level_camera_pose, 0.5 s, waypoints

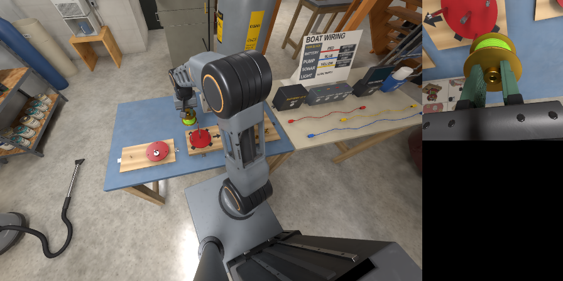R -113 507 478, 0 100 1, -97 0 -22, 23. Base. Head -22 58. Camera 1536, 0 85 53, 100 0 0
R472627369500600501403500478023 B500500500 E500500

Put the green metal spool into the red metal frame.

R484625359500600500402500479000
